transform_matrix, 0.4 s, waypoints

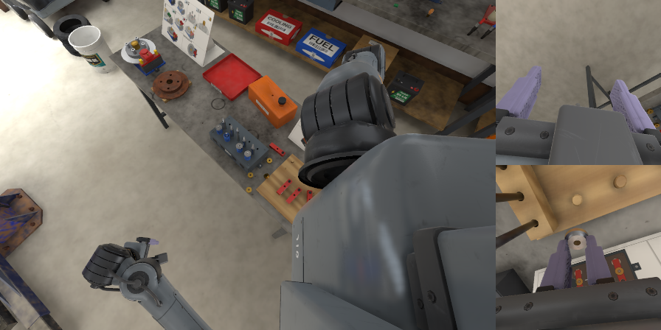R -207 -417 70, 5 11 -99, 63 -78 -5, 22. L 462 -8 301, 0 0 -100, 0 -100 0, 94. Base. Head -85 68. Camera 165 -57 1020, 3 -37 -93, -100 -9 0
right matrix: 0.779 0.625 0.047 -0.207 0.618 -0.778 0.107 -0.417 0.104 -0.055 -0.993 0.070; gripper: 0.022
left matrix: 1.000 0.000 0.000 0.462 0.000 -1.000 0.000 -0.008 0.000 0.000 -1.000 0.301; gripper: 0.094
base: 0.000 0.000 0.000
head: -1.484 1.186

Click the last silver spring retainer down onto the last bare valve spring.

right matrix: 0.967 0.249 0.050 -0.100 0.241 -0.961 0.136 -0.447 0.082 -0.120 -0.989 0.111; gripper: 0.000
left matrix: 1.000 0.000 0.000 0.463 0.000 -1.000 0.000 -0.008 0.000 0.000 -1.000 0.302
